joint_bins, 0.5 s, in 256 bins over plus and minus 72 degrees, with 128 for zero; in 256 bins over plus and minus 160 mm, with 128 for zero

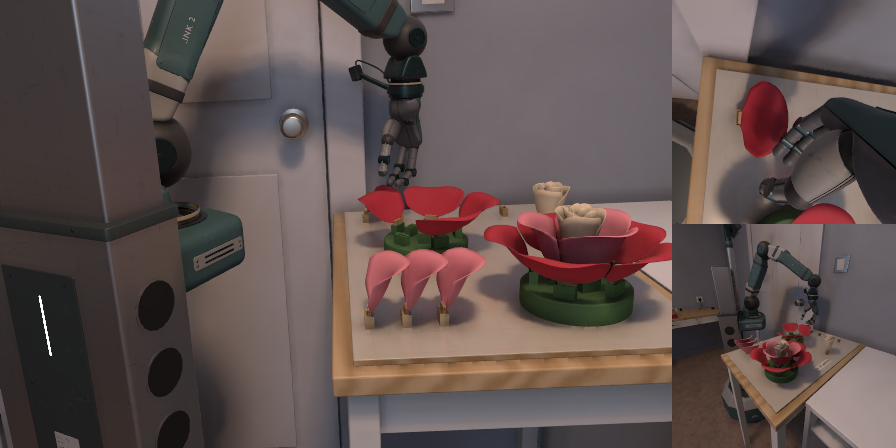R joints 35 17 108 56 -25, 393 -234 107, -60 11 -80, 78 -14 -61, 26, tips 15 26 125, 21 67 125, 4 67 125. Torso joints 477. Base. Camera -610 -664 329, 85 46 -27, 46 -88 -5

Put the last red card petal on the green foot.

128 137 120 127 196 71 128 128 128 128 128 128 128 128 128 128 128 128 128
